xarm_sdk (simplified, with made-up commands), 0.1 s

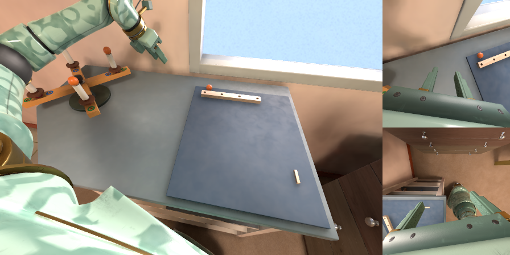R 389 -362 257, 0 0 -100, -84 -54 0, 110. L 599 424 145, 48 -13 -86, -21 -98 3, 40. Base. Head 30 52. Camera 171 38 433, 53 31 -79, 50 -87 0
right.set_servo_cartesian([389.5, -361.8, 257.5, -179.9, 0.2, -57.2])
right.set_gripper_position(850)
left.set_servo_cartesian([598.5, 424.2, 144.8, 177.9, -30.1, -11.0])
left.set_gripper_position(308)
base.move(0.0, 0.0, 0.0)
head.move(30.0, 51.9)

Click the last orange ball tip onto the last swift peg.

right.set_servo_cartesian([389.6, -362.1, 257.3, -179.9, 0.2, -57.2])
left.set_servo_cartesian([621.0, 378.5, 124.4, 178.6, -27.6, -8.8])
base.move(0.0, 0.1, 0.0)
